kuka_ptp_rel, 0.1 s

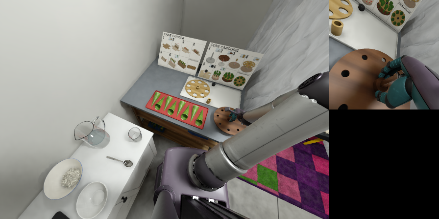R joints 49 35 9 122 -28 -14 11, 431 -255 65, 2 1 -100, 91 -42 1, 27, tips 15 25 124, 25 66 126, 6 67 125, -10 41 57, -21 41 52. Torso joints 709. Base. Head 8 58. Camera 10 162 760, 52 7 -85, 14 -99 0

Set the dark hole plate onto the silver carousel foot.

PTP_REL {A1 0.44, A2 -0.19, A3 0.29, A4 0.03, A5 -0.32, A6 0.20, A7 0.10}
GRIP(33.0)
SET_thumb({thumb_x -0.2, thumb_y -2.9, thumb_z 0.2})
SET_index({index_x -0.1, index_y 2.4, index_z 0.2})
SET_middle({middle_x -0.2, middle_y 2.4, middle_z 0.1})
